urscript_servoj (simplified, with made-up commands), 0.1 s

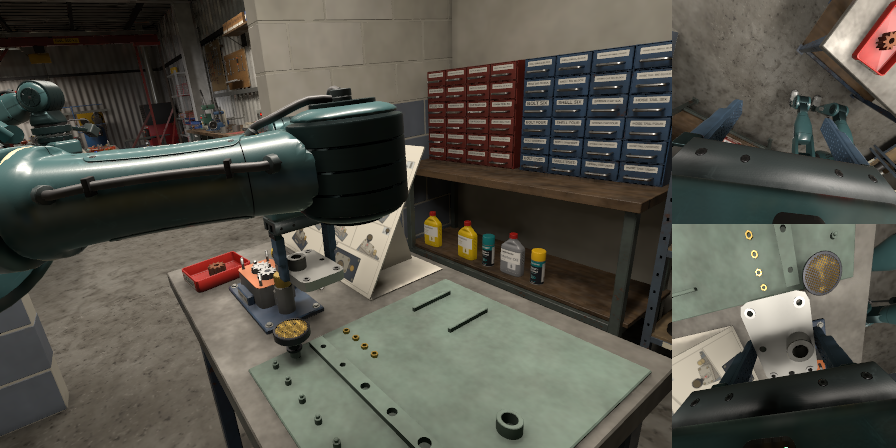R joints 92 52 -93 106 -89 88 -14, 446 -230 107, 0 1 -100, -92 38 1, 76. L joints 98 77 -77 125 104 -106 50, 337 319 214, 0 0 -100, 0 -100 0, 110. Torso joints 409. Base. Camera 11 -631 376, 75 57 -33, 58 -81 -10
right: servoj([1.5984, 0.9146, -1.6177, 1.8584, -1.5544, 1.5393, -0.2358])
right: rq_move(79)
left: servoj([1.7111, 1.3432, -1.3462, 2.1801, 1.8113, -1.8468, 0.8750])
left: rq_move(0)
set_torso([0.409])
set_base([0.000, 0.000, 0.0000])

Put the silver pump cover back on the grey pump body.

right: servoj([1.5928, 0.7970, -1.6049, 1.8283, -1.5534, 1.5433, -0.1496])
right: rq_move(102)
left: servoj([1.7109, 1.3445, -1.3463, 2.1809, 1.8112, -1.8458, 0.8744])
